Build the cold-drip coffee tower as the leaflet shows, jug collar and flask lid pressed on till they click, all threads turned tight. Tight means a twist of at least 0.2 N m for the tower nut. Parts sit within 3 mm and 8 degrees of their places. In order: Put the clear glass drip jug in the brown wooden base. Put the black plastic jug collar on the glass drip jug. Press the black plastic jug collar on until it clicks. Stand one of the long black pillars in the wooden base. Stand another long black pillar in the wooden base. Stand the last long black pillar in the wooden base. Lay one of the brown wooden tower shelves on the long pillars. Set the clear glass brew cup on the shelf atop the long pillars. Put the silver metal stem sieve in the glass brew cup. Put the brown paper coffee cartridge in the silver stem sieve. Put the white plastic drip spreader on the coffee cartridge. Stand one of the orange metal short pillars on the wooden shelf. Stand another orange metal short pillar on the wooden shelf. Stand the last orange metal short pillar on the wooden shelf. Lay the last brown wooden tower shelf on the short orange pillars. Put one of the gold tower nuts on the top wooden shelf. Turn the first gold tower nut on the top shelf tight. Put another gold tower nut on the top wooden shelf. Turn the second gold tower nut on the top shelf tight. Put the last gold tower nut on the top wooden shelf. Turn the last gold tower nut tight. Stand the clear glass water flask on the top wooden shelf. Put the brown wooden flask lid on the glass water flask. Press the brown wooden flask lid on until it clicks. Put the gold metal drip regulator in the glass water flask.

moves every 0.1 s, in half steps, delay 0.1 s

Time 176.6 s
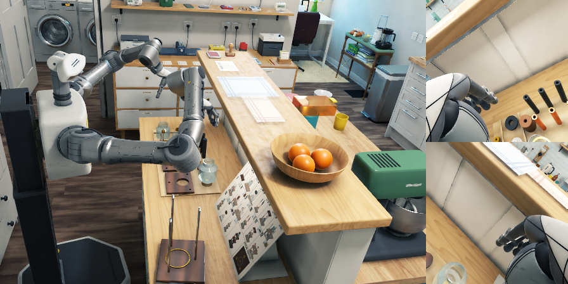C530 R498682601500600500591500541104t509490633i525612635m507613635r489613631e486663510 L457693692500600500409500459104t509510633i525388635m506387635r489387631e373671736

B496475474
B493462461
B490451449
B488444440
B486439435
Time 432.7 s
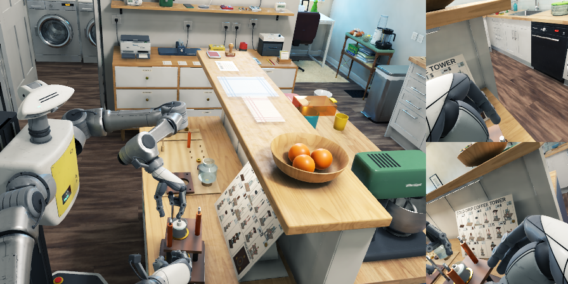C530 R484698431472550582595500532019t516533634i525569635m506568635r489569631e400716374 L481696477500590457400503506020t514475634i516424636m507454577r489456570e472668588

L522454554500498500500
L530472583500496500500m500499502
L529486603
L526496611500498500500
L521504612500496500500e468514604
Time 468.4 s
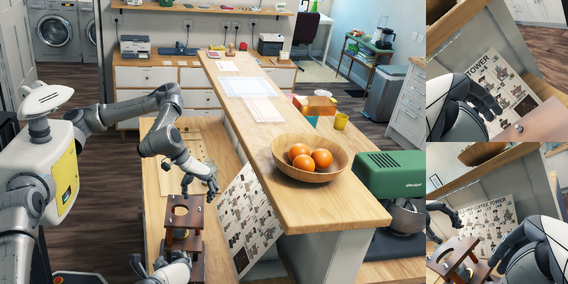C530 R484698431472550582595500532019t516533634i525569635m506568635r489569631e400716374 L502696498500600500400500498058t513487634i525412635m507412636r489412631e467649587

hold
hold
Lt500502501i499496501m500505498r500501500
Lt498509501i496488501m499520488r499517494
Lt497517500i494481500m499535469r499538476
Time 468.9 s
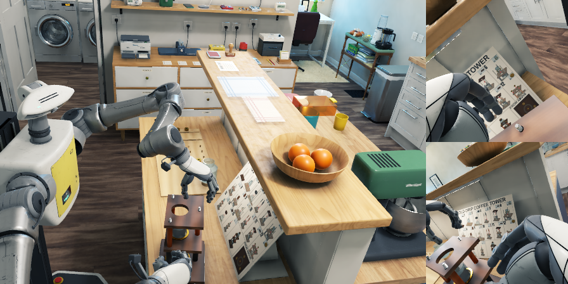C530 R484698431472550582595500532019t516533634i525569635m506568635r489569631e400716374 L502696497500600500400500498059t512488634i524410636m507415634r489413631e467649587

Lt497520498i494481498m500534454r500540455
Lt498515498i495488498m501518461r502526448
Lm501506477r502509469
Lm500501491
Lm500501496r500500495
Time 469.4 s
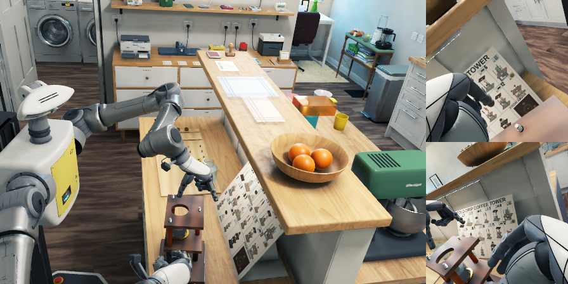C530 R484698431472550582595500532019t516533634i525569635m506568635r489569631e400716374 L502696497500600500400500498074t509510633i517388634m506452583r489457576e467649587

L497498506t501495501i500501501
L494500523500502500500t501492501i499504501
L491504549t502489501i500507501
L486512579500504500500t502489500i500510500
L481520598500506500500t502490500i500511500
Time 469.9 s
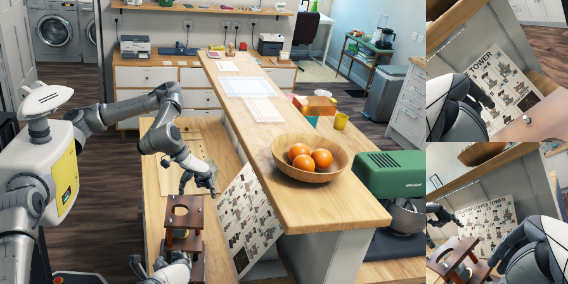C530 R484698431472549582595500532019t516533634i525569635m506568635r489569631e400716374 L501697504500600500400500499061t510500634i516394636m506453580r489457571e466650592

L481528608500506500500t502490500i500510500e480520604
L481530608500506500500t502490500i500510500e472520605
L481530608500506502500t502489500i500511500e464524606
L483532609502506502500t502490500i500511500e458530605
L485532609502508502500t501497500i500506500e448526603
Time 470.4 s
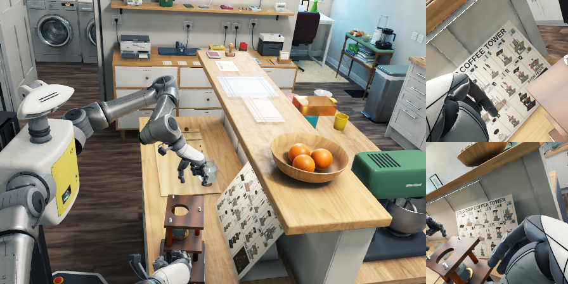C530 R484698431472550582595500532019t516533634i525569635m506568635r489569631e400716374 L496705532501600499400501505036t513484634i516412635m506453580r489457571e460655620

L485534611500508502500t500495499i501507499m500500499r500500499
L485534611500508500500t500503500i500501500m501500500r500499500
L485534609500508500500t500500501i500503500
L487534609500510500500t500501500
L489534610502510502500t501488498i501512498m500500498r500500498e407510581
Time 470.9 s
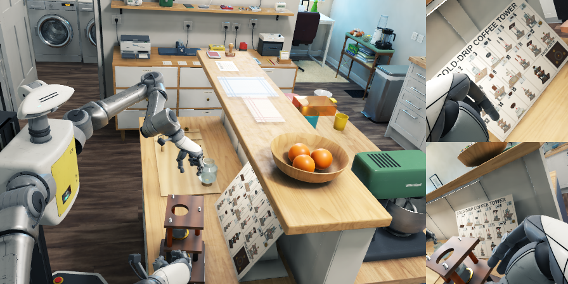C530 R484698431472550582595500532019t516533634i525569635m506568635r489569631e400716374 L493714560501600500401501513030t513482634i517418635m507453580r489456571e442662648

L489534610500510502500t500499500i499500500m499500500r500501500
L490534608500510500500t500497500i500502500
L491534610500510500500t499503501i499495501r500500501
L493534610500510500500
L496536609500510500500
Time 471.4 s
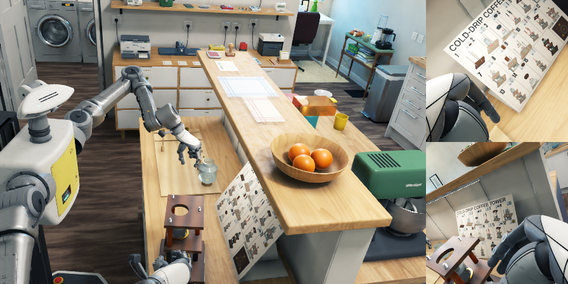C530 R484698431472550582595500532019t516533634i525569635m506568635r489569631e400716374 L490724589500600500403500523025t514478634i517421635m506453580r489457571e415664666

L496536607500510500500
L498536609500510500500
L500536609500510500500
L502538608500508500500
L504538606500508500500
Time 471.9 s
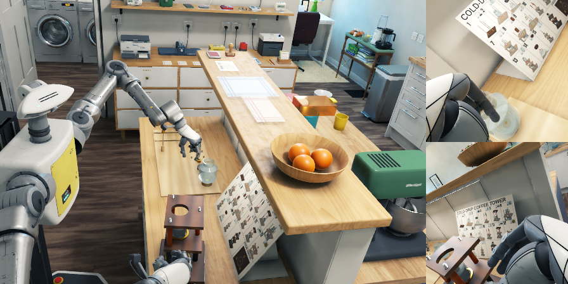C530 R484698431472550582595500532019t516533634i525569635m506568635r489569631e400716374 L490734618500600500405500532026t514478634i516420635m506453580r489456571e394662672

L508538606500506500500
L512540607500506498500
L517542604502506498500
L521544598502506500500
L531550588502506500500e543518496
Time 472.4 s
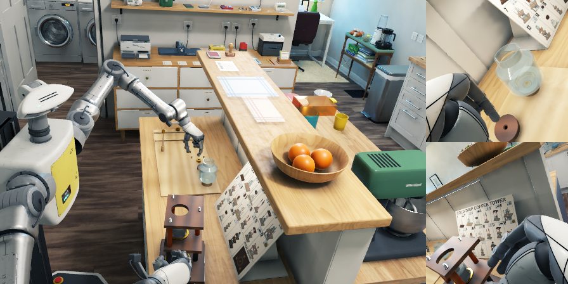C530 R484698431472550582595500532019t516533634i525569635m506568635r489569631e400716374 L493745645500600500408500538026t514478634i516420635m506453580r489456571e390662673

L536554572
L530548545502504498500
L515540521
L505522507
hold
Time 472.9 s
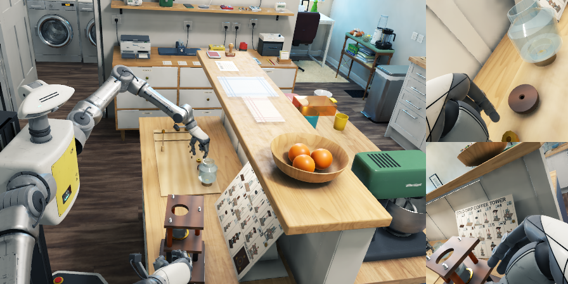C530 R484698431472550582595500532019t516533634i525569635m506568635r489569631e400716374 L500758659500600500409500541026t514478634i516420635m506453580r489456571e399668672

hold
hold
hold
hold
L498498498
hold
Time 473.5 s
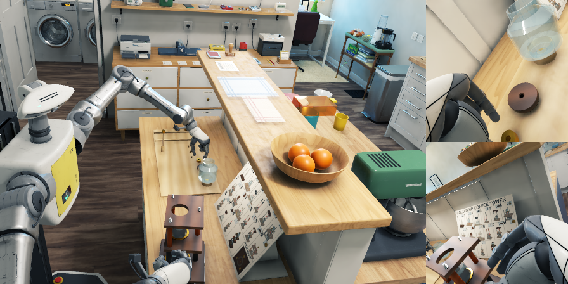C530 R484698431472550582595500532019t516533634i525569635m506568635r489569631e400716374 L501758659500600500409500541026t514478634i516420635m506453580r489456571e400668672

hold
hold
L498510500t501496500i500503500
L498522500t501495500i500505500
L498524500
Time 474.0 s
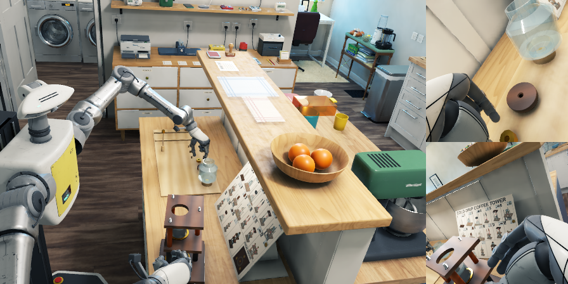C530 R484698431472550582595500532019t516533634i525569635m506568635r489569631e400716374 L501760658500600500409500541023t514477634i516421635m506453580r489456571e400668672

L498520500t500496499i500504499
L498512498t501487497i501512497m500500498r500500498
L498506498t500499500i500502500m501500500r501500500
L498502500t500491498i501509498m500500499r500500498
Lt499506501i499496501m500500502r500500501
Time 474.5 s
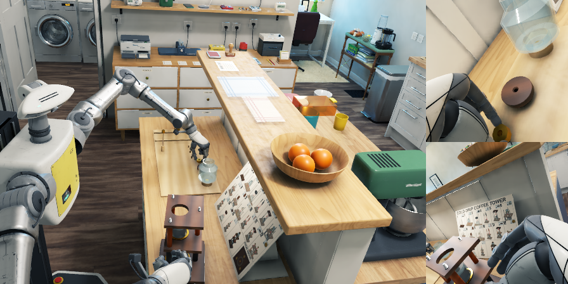C530 R484698431472550582595500532019t516533634i525569635m506568635r489569631e400716374 L501764658500600500409500541012t515469633i517429634m507453579r490456570e402670672

Lt499505501i499496501
Lt499507501i499494501m500500501
Lt500500501i500499501
L500500498t501495500i500504500
hold
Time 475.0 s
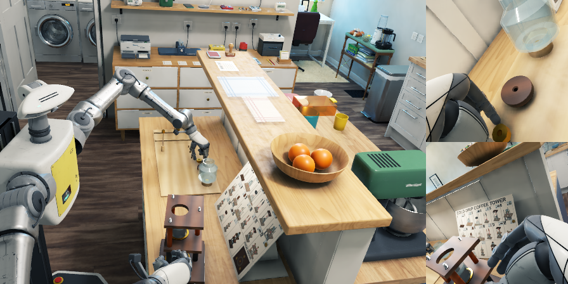C530 R484698431472550582595500532019t516533634i525569635m506568635r489569631e400716374 L501764658500600500409500541018t515473634i516425636m507453580r489456571e402671672

L500500498t501494500i500506500
Li500505500
Lt500501500i500505500
Lt500496499i500505499
Lt501490497i502510497m500500497r500500497
L498496500t501484495i502513495
